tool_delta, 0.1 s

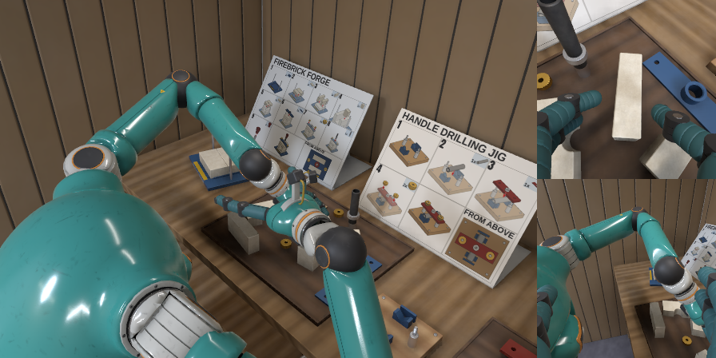R -14 533 738, -51 14 85, 86 1 51, 126, tips 0 -75 146, 12 74 147, -12 74 147. L 133 795 963, 69 72 2, 3 0 -100, 55, tips 0 32 146, 12 -31 147, -12 -49 146. Base. Camera 895, 0 57 82, 100 0 0

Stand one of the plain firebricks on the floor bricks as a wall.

R500500500 L500500501500500500495t500500500i500500500m500513500 B500500500
